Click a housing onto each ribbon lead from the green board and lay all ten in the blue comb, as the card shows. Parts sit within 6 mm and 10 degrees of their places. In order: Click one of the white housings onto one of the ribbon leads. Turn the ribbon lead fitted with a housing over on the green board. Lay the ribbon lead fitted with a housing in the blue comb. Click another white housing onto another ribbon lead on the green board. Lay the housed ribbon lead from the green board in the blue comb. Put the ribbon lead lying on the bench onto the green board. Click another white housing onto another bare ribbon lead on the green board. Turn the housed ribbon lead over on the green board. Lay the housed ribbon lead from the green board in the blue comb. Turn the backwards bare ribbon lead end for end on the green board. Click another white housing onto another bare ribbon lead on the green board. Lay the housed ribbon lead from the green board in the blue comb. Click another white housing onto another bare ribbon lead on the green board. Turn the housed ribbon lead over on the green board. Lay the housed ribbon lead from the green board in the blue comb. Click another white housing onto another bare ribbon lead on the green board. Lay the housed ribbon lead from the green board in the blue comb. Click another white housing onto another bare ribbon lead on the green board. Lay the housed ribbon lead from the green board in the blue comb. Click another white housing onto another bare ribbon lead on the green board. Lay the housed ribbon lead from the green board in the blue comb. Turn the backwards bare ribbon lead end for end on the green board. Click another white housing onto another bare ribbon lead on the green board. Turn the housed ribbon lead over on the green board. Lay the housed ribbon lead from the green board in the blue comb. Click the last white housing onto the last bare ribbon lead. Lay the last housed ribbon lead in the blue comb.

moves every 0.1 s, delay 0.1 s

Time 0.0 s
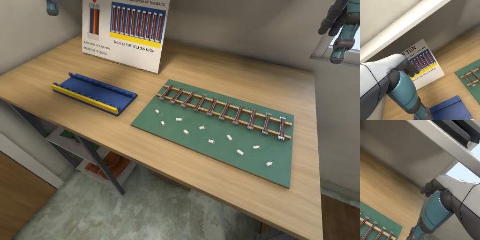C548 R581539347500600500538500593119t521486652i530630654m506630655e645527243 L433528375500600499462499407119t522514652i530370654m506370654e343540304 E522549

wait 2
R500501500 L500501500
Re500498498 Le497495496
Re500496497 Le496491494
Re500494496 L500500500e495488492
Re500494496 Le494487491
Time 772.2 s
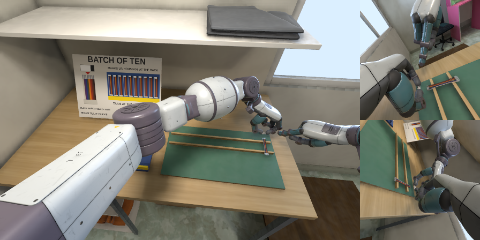C544 R613634357513590541423483561000t545596617i540631653m508550580e667542225 L589649375506599485400506504003t524459633i527427635m509445579e472579323 E500546

R486503503501501500500
hold
hold
R500501499
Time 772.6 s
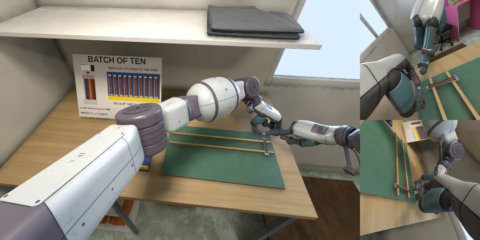C544 R610634358513590542423482561000t545596617i540631653m508550580e667544226 L589649376505599486400506504003t524459633i527427635m509445579e472579323 E500546

hold
hold
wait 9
Lt502493496i501506498m500499499
hold
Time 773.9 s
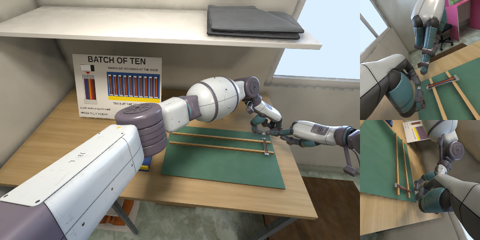C544 R609634358513590542423482561000t545596617i540631653m508550580e667544226 L589649376505599486400506504003t524459633i527427636m509445579e472579323 E500546

hold
hold
hold
hold
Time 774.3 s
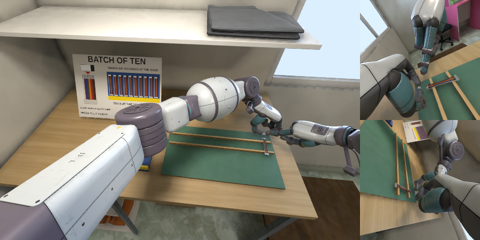C544 R609634358513590542423482561000t545596617i540631653m508550580e667544226 L589649376505599486400506504003t525458633i527426637m509444578e472579323 E500546

hold
hold
R496510498 L499501499499500499500
R491521497499500500500 L498502499497501498500e500500500
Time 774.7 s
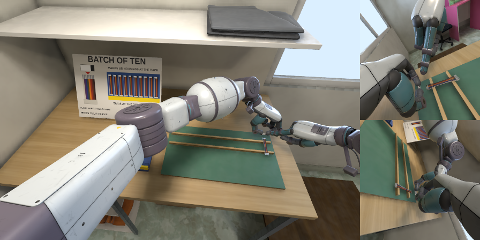C544 R609635358513590542423482561000t545596617i540631653m508550580e667545227 L589649376505599486400506504003t525458632i527426637m509444578e472579323 E500546

R490525496 L498503499496501497500
R493519498 L498502500497501497500e501499501
R498514499 L498502499497501498500
R499510499 L498501499497501498500
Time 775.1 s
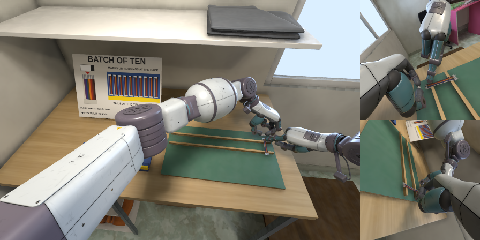C544 R606644356513590541423483562000t545596617i540631653m508550580e666549229 L588650375509598481401510505003t525458632i527426637m509444578e472579322 E500546

R500507500 Lt500494498i501507496
R500505500i501505497
R500504502i501505497e500499503
R500503503i501506496
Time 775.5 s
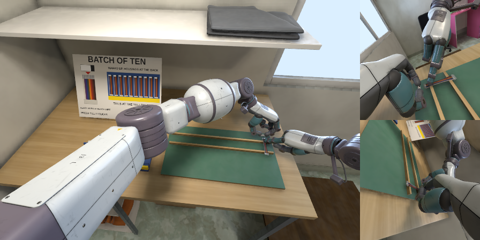C544 R606646357512590542423482561000t545596617i539632653m508550580e666550230 L588650375510597479401512505003t525459633i527426636m509444578e472580322 E500546

R501502505i502506496
R501502504i502506495
R501499503i502505495
R501496502i502505494
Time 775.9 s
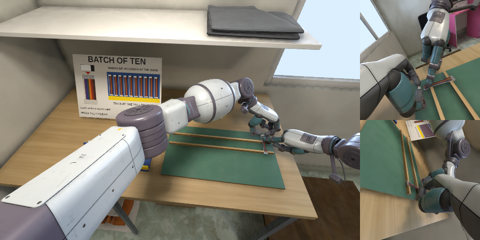C544 R606646358512590542423482561000t545596617i540636651m508550580e666550231 L588651375510597479401511505003t524459633i527426636m509444578e472580322 E500546

R500493498i501503497
R499494494i499499501
R499500494i499496503
R500506497i499496503
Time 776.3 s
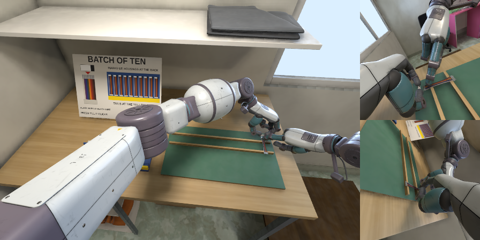C544 R606644357513590541423483562000t545596617i541638647m508550580e667548229 L588651375510597479401511505003t524459633i527426636m509444578e472580322 E500546

R501508500i500499502
R501506500
R501505499
R501506498i500500499
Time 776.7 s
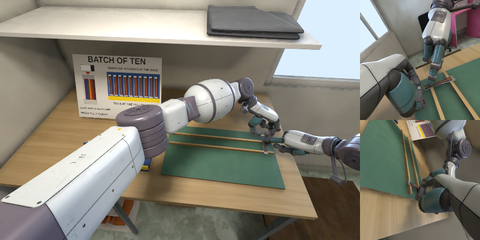C544 R606646356513590541423483561000t545596617i540637650m508550580e666549230 L588651375510597479401511505003t524459633i527426636m509444578e472580322 E500546

R501507499i500501499
R502508499i501498500
R502509499i501496501
R502510499i502495502
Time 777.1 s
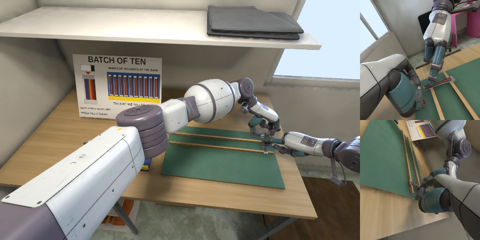C544 R607648356512590542423481561000t545596617i539641647m508550580e666549230 L588651375510597479401511505003t524459633i527426636m509444578e472580322 E500546

R502510499i503495502
R503511499
Ri504493503
Ri504489505
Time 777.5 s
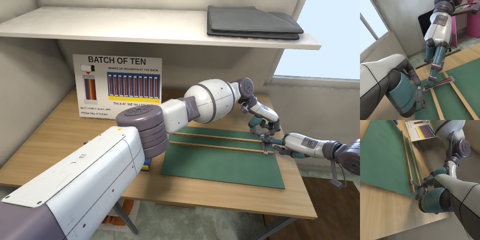C544 R607649356510589544424479561000t545596617i538643646m508550580e667550230 L588651375510597479401511505003t524459633i527426636m509444578e472580323 E500546

Ri505488505
Ri506489504
Ri506487505
Ri506487505
Ri506486505
